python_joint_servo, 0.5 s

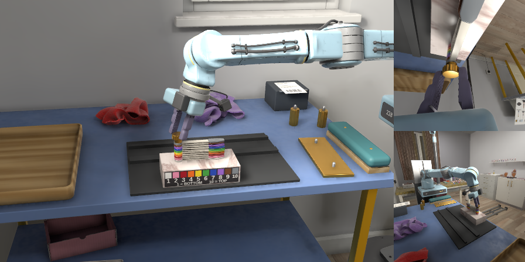R joints -20 84 -70 24 -79 -84 169, 836 146 129, 30 11 -95, -51 86 -6, 27. Torso joints 547. Camera 960 1059 547, -16 -90 -41, -99 17 1
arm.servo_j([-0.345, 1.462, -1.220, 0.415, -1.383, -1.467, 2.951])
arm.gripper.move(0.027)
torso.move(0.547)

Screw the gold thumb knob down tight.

arm.servo_j([-0.348, 1.458, -1.211, 0.422, -1.379, -1.518, 2.554])
arm.gripper.move(0.038)
